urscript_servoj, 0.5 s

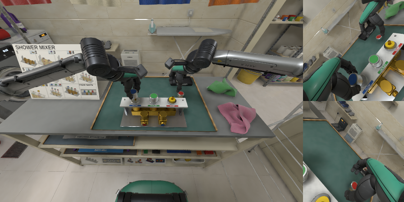R joints 106 49 -98 109 -114 62 -127, 554 -114 129, 0 0 -100, 97 25 -1, 54, tips 15 12 124, 23 81 126, 6 82 125, -10 40 66, -22 40 59. L joints 87 51 -72 126 59 -80 55, 471 82 154, 0 0 -100, -95 31 0, 29, tips 15 -24 124, 24 -66 125, 6 -68 125, -10 -43 56, -22 -41 51. Torso joints 222. Base. Head 1 39. Camera 151 0 451, 68 1 -74, 1 -100 0
servoj([1.8556, 0.8519, -1.7070, 1.8987, -1.9979, 1.0800, -2.2180]) # right
rq_move(111) # right
set_thumb([0.015, 0.012, 0.124]) # right
set_index([0.023, 0.081, 0.126]) # right
set_middle([0.006, 0.082, 0.125]) # right
set_ring([-0.010, 0.040, 0.066]) # right
set_little([-0.022, 0.040, 0.059]) # right
servoj([1.5106, 0.8844, -1.2526, 2.1935, 1.0234, -1.3980, 0.9564]) # left
rq_move(179) # left
set_thumb([0.015, -0.024, 0.124]) # left
set_index([0.024, -0.066, 0.125]) # left
set_middle([0.006, -0.068, 0.125]) # left
set_ring([-0.010, -0.043, 0.056]) # left
set_little([-0.022, -0.041, 0.051]) # left
set_torso([0.222])
set_base([0.000, 0.000, 0.0000])
set_head([0.0103, 0.6744])

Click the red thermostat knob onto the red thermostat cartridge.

servoj([1.7459, 0.8669, -1.7508, 1.7364, -2.1031, 0.9772, -2.1831]) # right
set_little([-0.021, 0.039, 0.060]) # right
servoj([1.5034, 0.8780, -1.2577, 2.1940, 1.0138, -1.3901, 0.9534]) # left
rq_move(219) # left
set_thumb([0.019, -0.055, 0.113]) # left
set_index([0.022, -0.050, 0.120]) # left
set_middle([0.006, -0.054, 0.120]) # left
set_little([-0.021, -0.041, 0.051]) # left
set_base([0.000, 0.000, -0.0006])
